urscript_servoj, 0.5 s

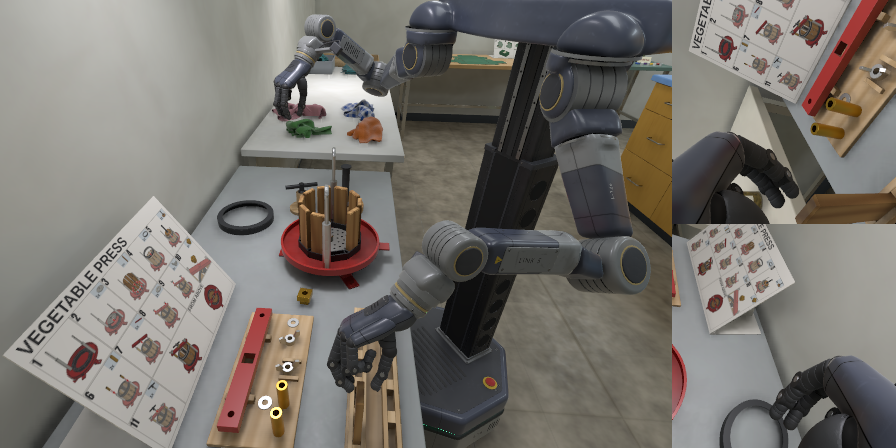R joints 94 69 -62 112 82 -86 -4, 397 -379 361, 0 0 -100, 97 26 0, 27, tips 15 26 125, 24 68 126, 6 68 125, -10 41 66, -21 39 60. L joints 64 41 -71 90 29 -58 -28, 570 333 175, 24 40 -89, -86 52 0, 23, tips 14 -28 124, 24 -65 125, 6 -66 126, -10 -40 66, -21 -39 59. Torso joints 638. Base. Camera 755 598 666, -38 -74 -55, -89 45 1
servoj([1.6337, 1.2085, -1.0826, 1.9592, 1.4253, -1.4933, -0.0688]) # right
rq_move(183) # right
set_thumb([0.015, 0.026, 0.125]) # right
set_index([0.024, 0.068, 0.126]) # right
set_middle([0.006, 0.068, 0.125]) # right
set_ring([-0.010, 0.041, 0.066]) # right
set_little([-0.021, 0.039, 0.060]) # right
servoj([1.1207, 0.7123, -1.2418, 1.5707, 0.5138, -1.0134, -0.4804]) # left
rq_move(193) # left
set_thumb([0.014, -0.028, 0.124]) # left
set_index([0.024, -0.065, 0.125]) # left
set_middle([0.006, -0.066, 0.126]) # left
set_ring([-0.010, -0.040, 0.066]) # left
set_little([-0.021, -0.039, 0.059]) # left
set_torso([0.638])
set_base([0.000, 0.000, 0.0000])

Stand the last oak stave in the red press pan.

rq_move(182) # right
set_little([-0.021, 0.039, 0.059]) # right
servoj([1.1260, 0.6537, -1.2660, 1.5014, 0.4763, -0.9231, -0.5092]) # left
rq_move(212) # left
set_thumb([0.015, -0.031, 0.125]) # left
set_index([0.024, -0.061, 0.125]) # left
set_middle([0.006, -0.060, 0.126]) # left
set_little([-0.021, -0.039, 0.060]) # left
set_base([0.000, 0.000, -0.0001])
